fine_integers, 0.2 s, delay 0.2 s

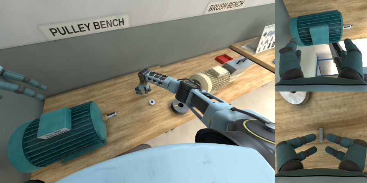R 555 -176 851, 0 0 -100, -2 100 0, 19, tips 19 -18 109, 19 18 109, -19 18 109, -19 -18 109. L 362 308 1279, 0 0 -100, 0 -100 0, 112, tips 19 66 131, 19 -66 131, -19 -66 131, -19 66 131. Base. Head -14 55. Camera 123 -17 1523, 55 -14 -82, -25 -97 0
55501,-17579,85071,295,-31385,15,1945,1858,-1778,10917,1857,1787,10892,-1857,1792,10935,-1857,-1816,10910,36192,30772,127902,31404,21,-24,11170,1857,6609,13105,1857,-6615,13101,-1857,-6615,13101,-1857,6611,13103,0,0,0,-2496,9597

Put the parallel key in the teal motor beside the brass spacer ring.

55657,-17498,81554,396,-31411,36,1977,1858,-1784,10952,1857,1813,10927,-1857,1818,10950,-1857,-1805,10891,36234,30813,127880,31404,22,-32,11170,1857,6609,13105,1857,-6615,13101,-1857,-6615,13101,-1857,6611,13103,-2,1,1,-2488,9598
